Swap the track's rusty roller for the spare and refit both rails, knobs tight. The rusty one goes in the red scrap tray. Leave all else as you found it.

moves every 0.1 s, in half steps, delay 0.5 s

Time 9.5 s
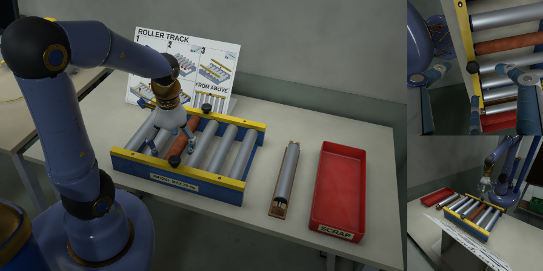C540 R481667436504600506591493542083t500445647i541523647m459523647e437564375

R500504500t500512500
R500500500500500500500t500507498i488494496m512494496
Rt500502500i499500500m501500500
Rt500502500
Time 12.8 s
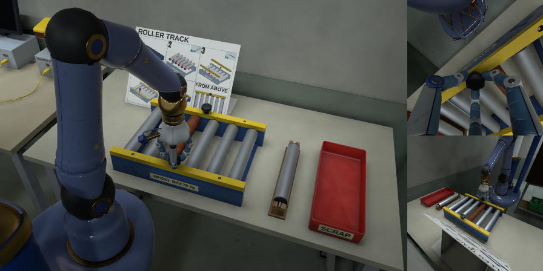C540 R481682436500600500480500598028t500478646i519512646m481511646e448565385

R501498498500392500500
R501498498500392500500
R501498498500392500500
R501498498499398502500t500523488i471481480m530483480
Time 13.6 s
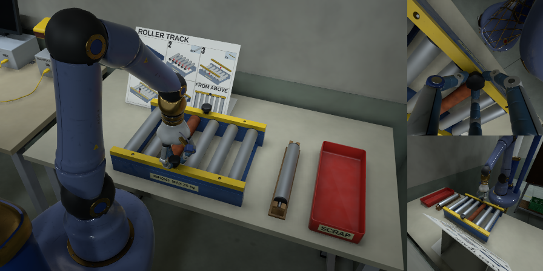C540 R481682436500600500404500473028t500478646i519512646m481511646e448565385

R500500500500544500500t500499500i502500500m500501500
R500500500500590500500t500495500i505502500m496503500
R500500500500612500500t500493500i505502500m494503499
R500500500498614499500
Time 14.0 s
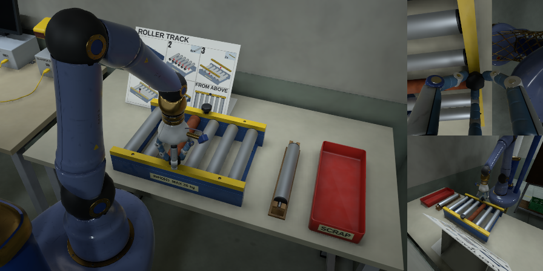C540 R481681436500600500419500441032t500476646i520513647m479512647e448565385

R500500500498616499500t500498500m497501500
R502500501501616498500i501500500m499500500
R500500500501616498500
R500500500500616500500
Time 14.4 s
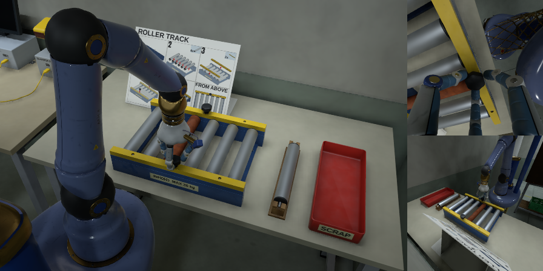C540 R481681436500600500400500499042t500470646i525515647m475515647e448565385

R500500500500614500500
R500500500500614500500
R500500500498616499500
R500500500497616501500
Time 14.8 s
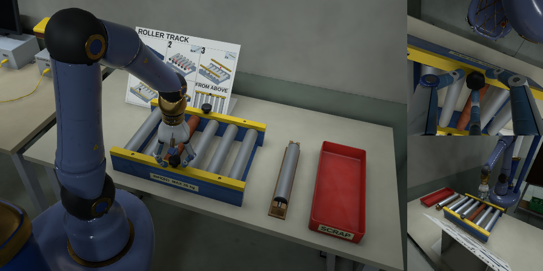C540 R482682436500600501425500566045t500469646i526515647m473516646e447565385

R500500500500616500500
R500500500501616498500
R500500500500616500500
R500500500500614500500
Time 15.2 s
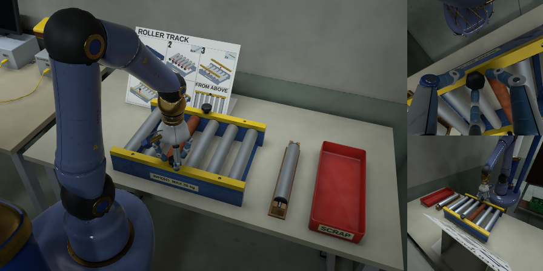C540 R481682436501600500499500600045t500470646i526515647m473516646e447565386

R500500500500614500500
R500500500501616498500
R500500500500616500500
R500500500500616500500
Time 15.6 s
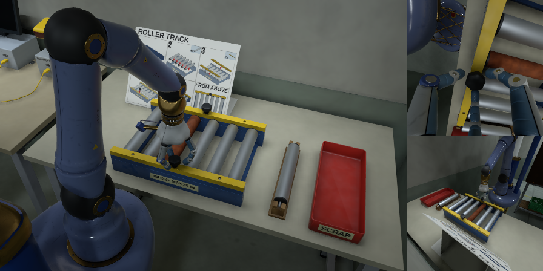C540 R481682436500600500573500568045t500470646i526515647m473516646e448565386

R500500500500616500500
R500500500498616499500
R500500500498616499500
R500500500501614498500t500502500i497498500m502499500
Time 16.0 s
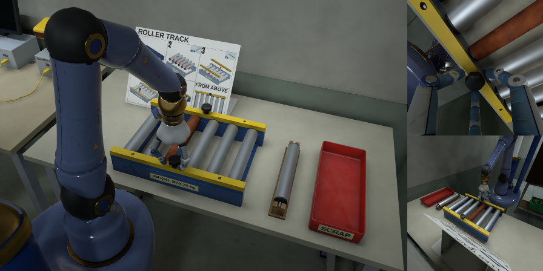C540 R481682436500600500600500491045t500470646i526515647m473516646e447565386

R500500500501616498500t500504500i496497500m504498500
R500500500500610500500i496497500
R500500500498590499500t500504500i495497500m504498500
R500498500498562499500t500504500i495498500m504498500
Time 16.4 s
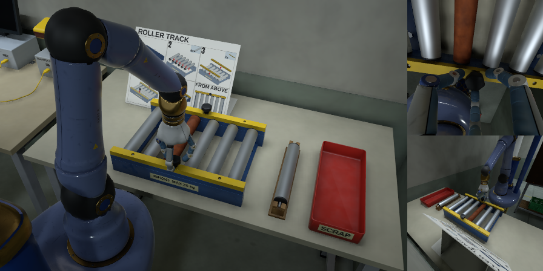C540 R481682436499600500560500420045t500470646i526515647m473516646e447565386

R500498500500530500500t500504500i495498500m504498500
R500500500500510500500t500504500i499500499m504498500
Rt500505498i491495496m507495497
Rt500516492i477487487m521487488
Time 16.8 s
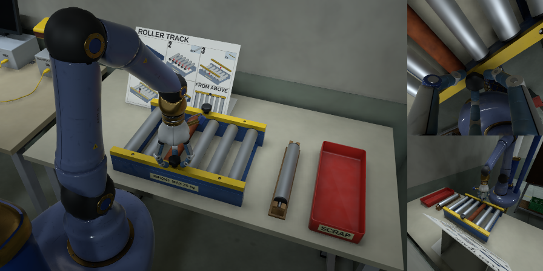C540 R482682436500600500489500401036t500474646i522512647m477514646e447565386

R500500500500492500500t500522488i470483480m528483481
R500500500500454500500i471484481m527484482
R500498500502410501500t500521490m527484483
R501498498502388501500t500522489i470484481m528484482
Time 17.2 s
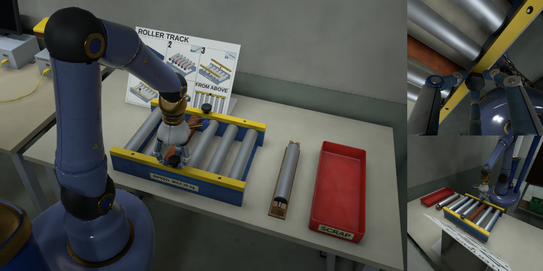C540 R481682436500600500475500403031t500476646i521511647m479513647e447565386

R501498498500384500500t500525487i467482477m532482478
R501498498500384500500t500528484i464481473m535480474
R501498498499384502500t500529483i463480471m536480472
R501498498499384502500
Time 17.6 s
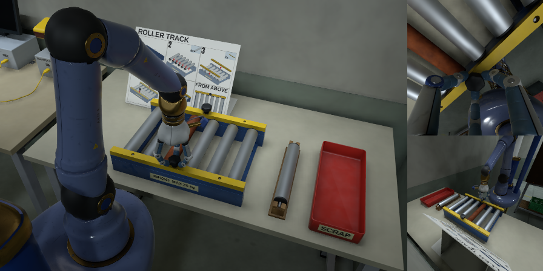C540 R482682436500600500507500400029t500478645i519510646m480512646e447565386

R501498498499384502500
R501498498502384501500
R501498498502386501500
R501498498500386500500
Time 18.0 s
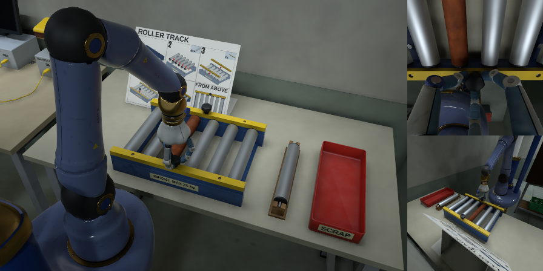C540 R482682436500600500579500438028t500478645i519510646m480511646e447565386

R503498499500384500500
R503498499499384502500
R503498499499384502500
R503498499500384500500
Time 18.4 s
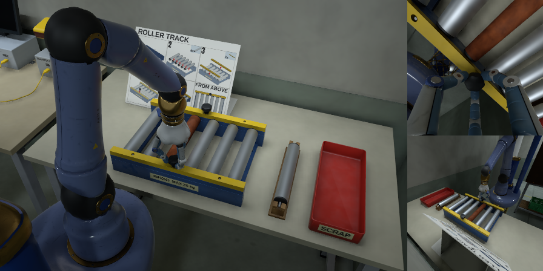C540 R481682436500600501596500527028t500478645i519510646m480511645e447565386

R503498499500384500500
R504498499500386500500
R504498501500384500500
R504498501500384500500
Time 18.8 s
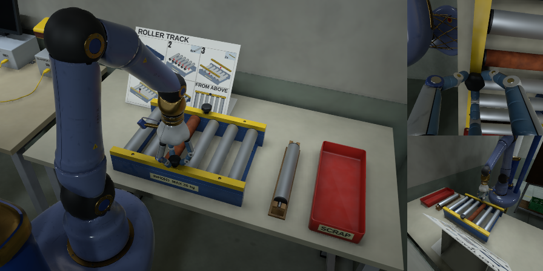C540 R481682436500600500554500584028t500478645i519510646m480511645e447565386

R504498501500384500500
R502498501500384500500
R502498501502384501500
R501498503502384501500
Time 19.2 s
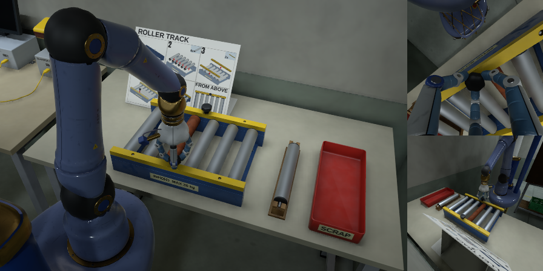C540 R481682436500600500474500596028t500478645i519510646m480512645e447565386

R501498503500384500500
R501498503500384500500
R501498503500388500500t500522488i470484480m529484481
R499498502502412501500t500508497i489494495m511494495
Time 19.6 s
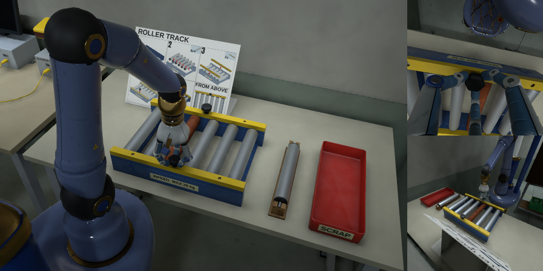C540 R481682436500600501407499536028t500478645i519510646m480512645e448565386

R499498502502440501500t500499500i500500501m500500501
R499498502500468500500t500499500i501500500m499500500
R500500500500496500500t500498500i501501500m499501500
R500500500500544500500t500498500i501501499m498501499
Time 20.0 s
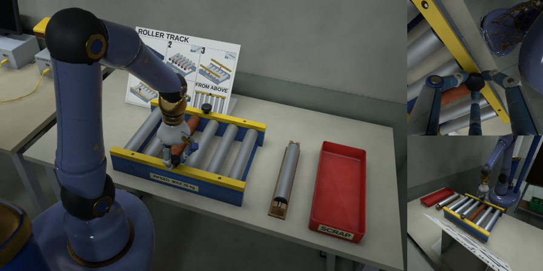C540 R481682436500600500409500458028t500478645i519510646m480512645e448565386

R500500500501590498500t500496500i504503499m496502500
R500500500499612497500t500495500i505504499m495502500
R500500500500614500500t500496501m497502501
R500500500500616500500i502502501
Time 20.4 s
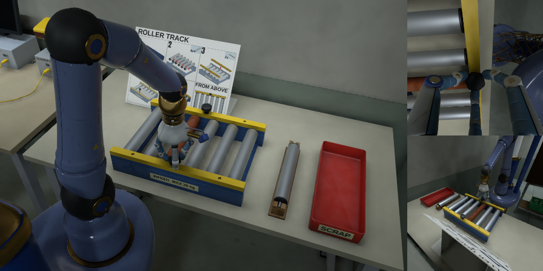C540 R481682436500600500419500442033t500475646i522511647m479513646e448565386

R500500500500616500500
R500500500498616499500
R500500500500616500500m499500500
R500498500500616500500
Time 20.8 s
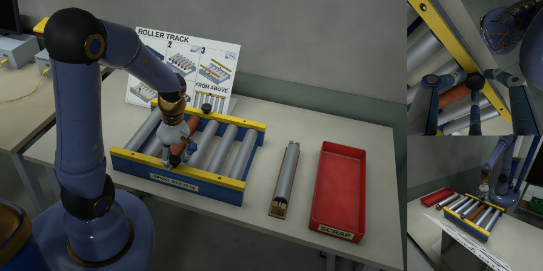C540 R481682436500600501400500509043t500471646i526515646m474515646e447565386

R500498500500616500500
R502500501500616500500
R502500501500616500500
R500500500500616500500
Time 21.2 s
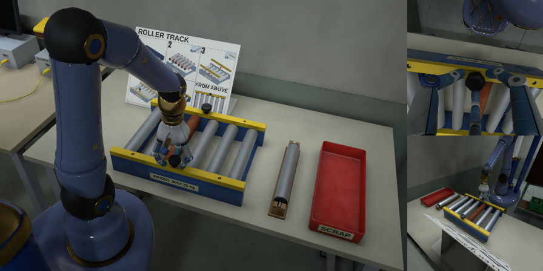C540 R481682436500600500440500580045t500470647i526515647m474516647e447565386

R498500499500614500500
R500500500500614500500
R500500500500616500500
R500500500500616500500
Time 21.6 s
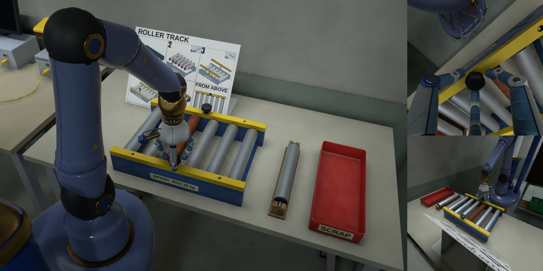C540 R482682436500600500530499595045t500470647i526515647m473516647e447565386

R500500500500616500500
R500498500498616499500
R500498500498614499500
R500500500500616500500
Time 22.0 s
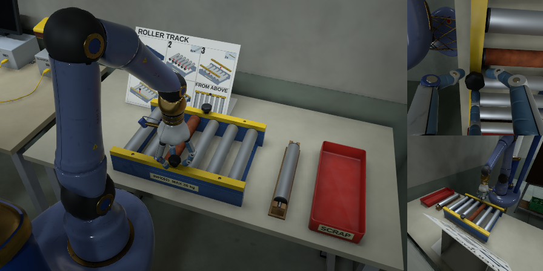C540 R481682436500600500586500552045t500470647i526515647m473516647e447565386

R500500500501616498500
R501500498501616498500
R500500500500616500500t500503500i497498500m503498500
R500500500500616500500t500505500i495497500m505497500
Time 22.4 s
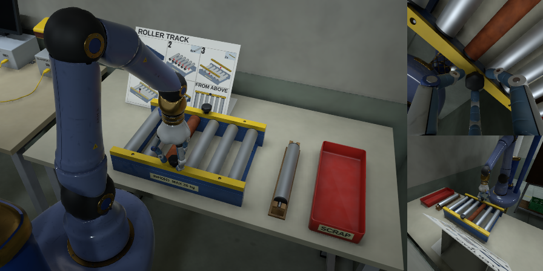C540 R481682436500600500592500461045t500470647i526515647m473516647e447565386

R500500500498610499500t500505500
R500498500498586499500t500505500i495497500m505497500
R500498500500560500500t500505500i495497500m505497500
R500500500500532500500t500505500i495497500m505497500
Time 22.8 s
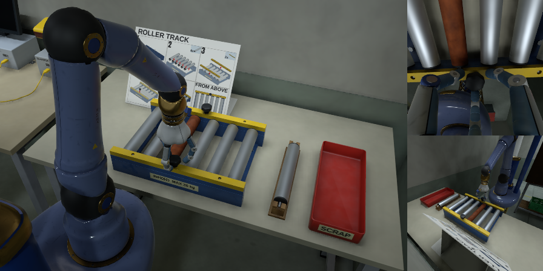C540 R481682436500600501542501409044t500470647i526515647m474515647e447565386

Rt500506497i491495496m508495496
Rt500518491i476487486m522486486
Rt500529483i464480473m534479474
R500500500500492500500t500525487i469483479m529481480
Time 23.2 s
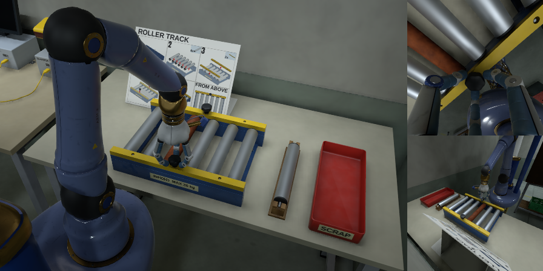C540 R481682436499600500480500402033t500476647i521512647m479513647e447565386

R500498500500454500500t500522488i472485481m527483482
R500498500500412500500t500522489i472484482
R500498500502390501500t500524488i471483480m529482481
R500498500502384501500t500526486i468481477m532480477
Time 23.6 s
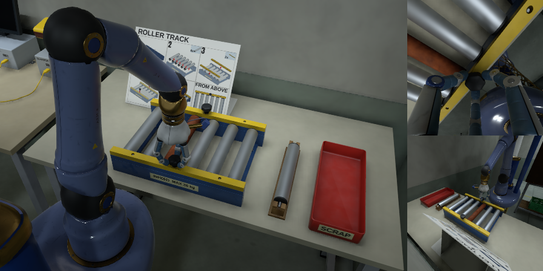C540 R481682436499600500475500403029t500478646i519511647m481512646e447565387

R500498500500384500500t500529483i465479472m535479473
R500498500500384500500t500531482i464479471m537478471
R501498498499384502500
R501498498501384503500
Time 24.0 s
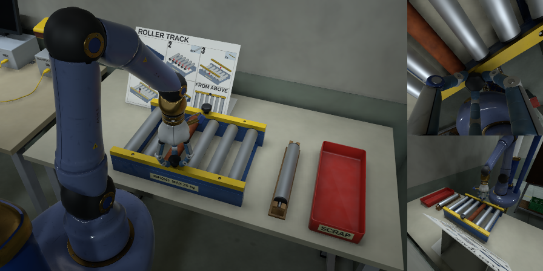C540 R481682436500600500527500404029t500478646i519511646m480512646e447565386

R501498498502384501500
R501498498502384501500
R501498498500384500500
R501498498500384500500
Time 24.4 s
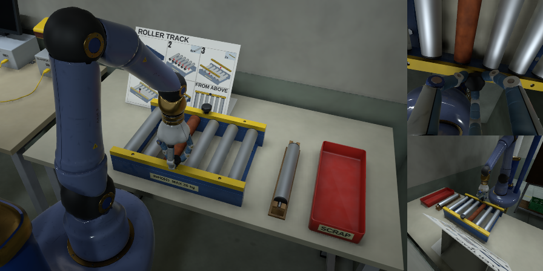C540 R481682436500600500594500465028t500478646i519511646m480511646e447565386

R503498499500384500500
R503498499499384502500
R503498499499384502500
R503498499500386500500
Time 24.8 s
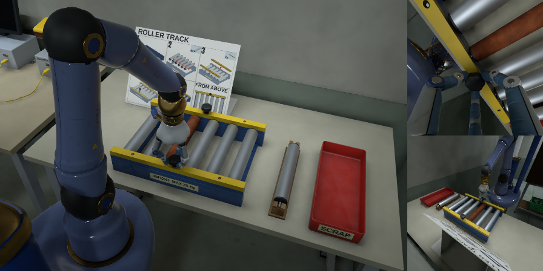C540 R481682436500600500589500546028t500478646i519511646m481512646e447565386

R503498499502386501500
R502498501500384500500
R502498501500384500500
R502498501500384500500
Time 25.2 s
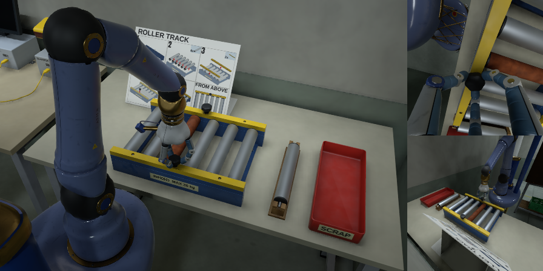C540 R481682436500600500525500597028t500478646i519511646m481512646e447565386

R502498501500386500500
R502498501500384500500
R502498501499384502500
R502498501499384502500
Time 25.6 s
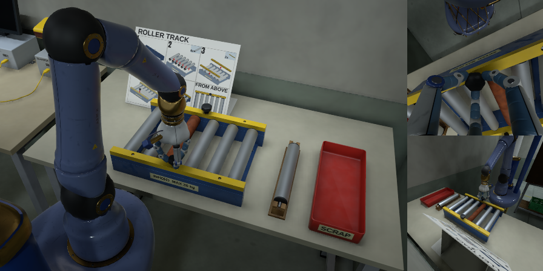C540 R481682436500600500454500589028t500478646i519511646m481512646e447565386

R502498501500384500500
R502498501502388501500t500523488i471482480m529482481
R502498501502412501500t500508497i489493495m511493495
R500498500500440500500t500499500i501500500m500500501
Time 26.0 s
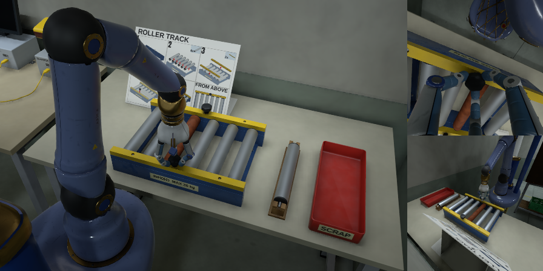C540 R481682436500600500401500516028t500478646i519511646m481512646e447565386

R500498500500468500500t500499500i501500500m499500500
R500500500500496500500t500498500i501500500m499501500
R500500500500546500500t500498499i501500499m499501499
R500500500498590499500t500494499i505503499m496503499
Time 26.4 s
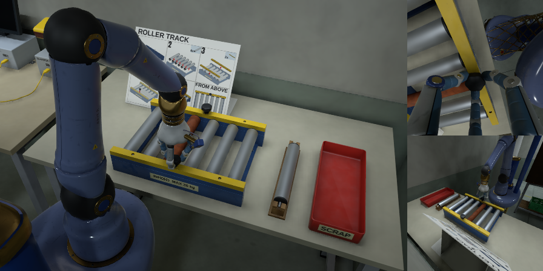C540 R482681436499600501412500452029t500478646i519512646m480512646e447565386

R500500500498612499500t500494500i506503499m495502499
R500500500500616500500t500496501m496502500
R500500500500616500500i503501501
R500500500498616499500i501500501
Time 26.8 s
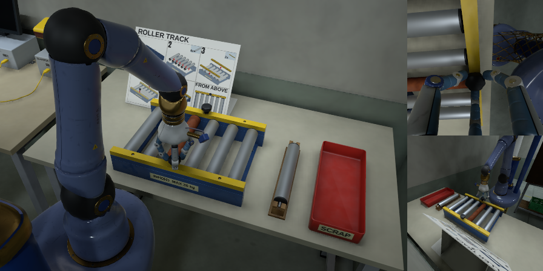C540 R482681436500600501413500451034t500475646i521513647m478514647e447565386

R500500500498616499500
R500500500500614500500
R500500500500614500500
R500500500498616499500
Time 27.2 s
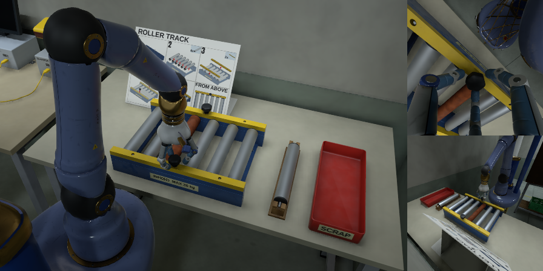C540 R482681436500600501405499530045t500470646i527515646m474516646e447565386

R500500500498616499500
R500498500500616500500
R500498500500616500500
R500500500500616500500
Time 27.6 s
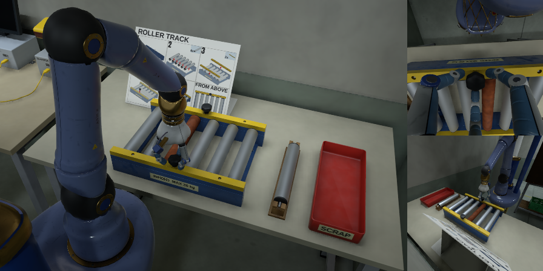C540 R482681436500600501458499591045t500470647i527515647m474516646e447565386

R500500500498616499500
R500500500498616499500
R500500500501616498500
R500500500501616498500
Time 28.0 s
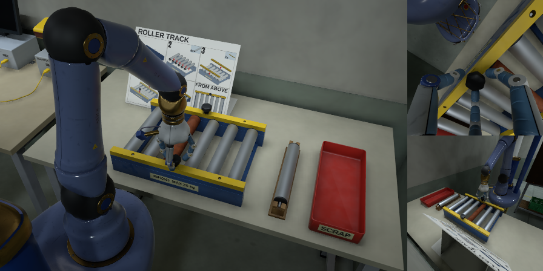C540 R481681436500600500539500592045t500470647i527515647m474516646e447565386

R500498500500616500500
R500500500500616500500
R500500500500616500500
R500500500498616499500
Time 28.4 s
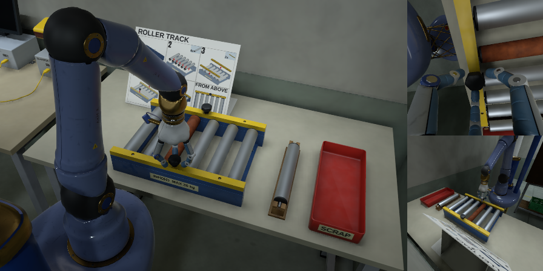C540 R482681436500600500594500533045t500470647i527515647m474516646e447565386

R500498500498616499500
R500500500499616497500t500503500i497498500m501499500
R500500500501614498500t500505500i495497500m503498500
R500500500501610498500t500505500
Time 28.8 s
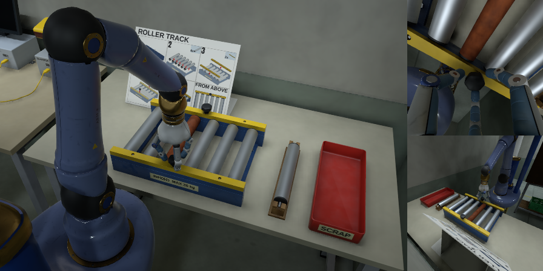C540 R481681436499600500587501452045t500470647i527515647m474516646e447565386

R500500500500588500500t500505500i495497500m503498500
R500500500500560500500t500505500i495497500m503498500
R500500500500530500500t500505500i495497500m503498501
Rt500499500i499500500m503498501
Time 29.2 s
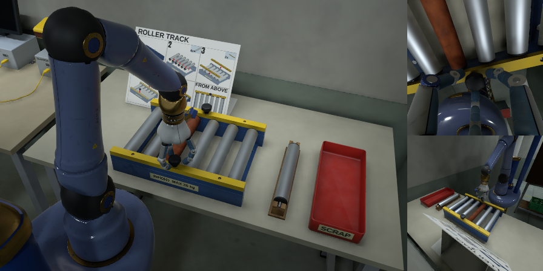C540 R481681436500600500513501401039t500473647i524513647m475515646e447565386

R501500498500502500500t500502499i496499499m501499500
Rt500514494i481491491m515491492
R500500500500492500500t500525488i470484481m526485483
R500500500500454500500t500521490i475487485m523487487
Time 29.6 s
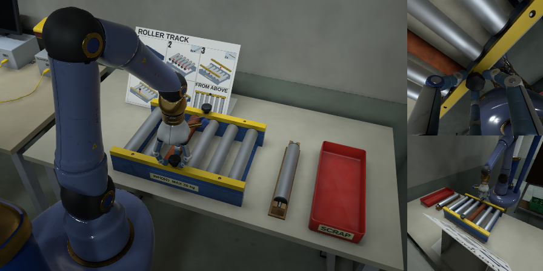C540 R482681436500600501476501403033t500477647i521511648m478513647e446565386

R500498500500412500500t500517492i478488488m520489489
R498498499500390500500t500517492i478487488m521489489
R499498497500384500500t500518492i477487487m522488488
R501498498500382500500t500519491i476486486m523488487
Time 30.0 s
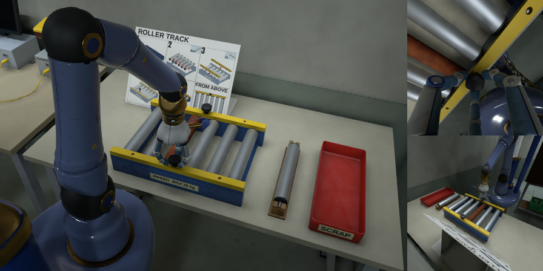C540 R482682436500600501481501402029t500478646i519510647m479512646e446565386

R501498498499384502500i477487486m522488488
R501498498499384502500t500518491i478488487m521489488
R501498498500384500500t500518492m520489489
R501498498500384500500
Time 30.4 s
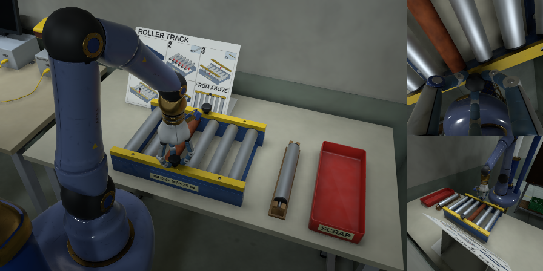C540 R482681436500600501546500411029t500478646i519510647m479512646e446565386

R501498498499386502500t500517492i479488488
R503498499499384502500
R503498499502384501500
R503498499502384501500
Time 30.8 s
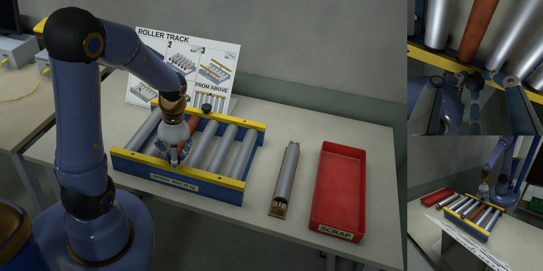C540 R481681436500600500599500486029t500478646i519510647m479512646e447565386

R503498499500384500500m519490490
R503498499500384500500
R503498499500384500500
R504498499500384500500
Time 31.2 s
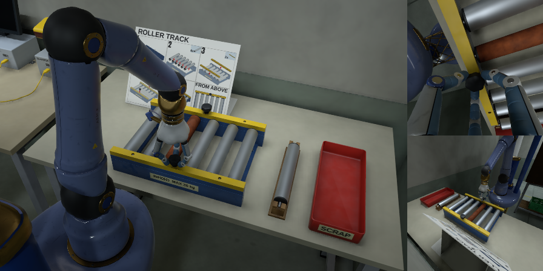C540 R481681436500600500584500555029t500478646i519510647m479512646e447565386

R504498501500384500500
R504498501502384501500
R504498501502384501500
R502498501500384500500
